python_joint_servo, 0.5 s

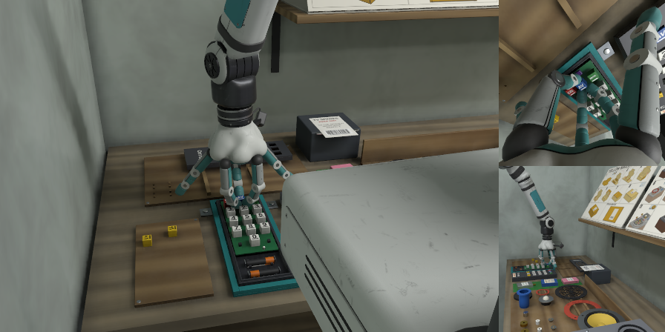R joints -18 48 101 -4 33 -154, 563 153 857, -2 -4 -100, -100 8 1, 14, tips 0 -15 147, 104 -34 137, 9 12 147, -9 13 147, -108 -35 134. Torso joints 762. Base. Camera -133 320 1289, 86 -23 -46, -25 -97 0
arm.servo_j([-0.312, 0.839, 1.761, -0.066, 0.569, -2.690])
arm.gripper.move(0.014)
arm.move_thumb(0.000, -0.015, 0.147)
arm.move_index(0.104, -0.034, 0.137)
arm.move_middle(0.009, 0.012, 0.147)
arm.move_ring(-0.009, 0.013, 0.147)
arm.move_little(-0.108, -0.035, 0.134)
torso.move(0.762)
base.move(0.000, 0.000, 0.000)

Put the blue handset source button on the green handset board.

arm.servo_j([-0.312, 0.839, 1.761, -0.067, 0.570, -2.689])
arm.move_index(0.106, -0.034, 0.136)
arm.move_middle(0.009, 0.011, 0.147)
arm.move_ring(-0.009, 0.013, 0.146)
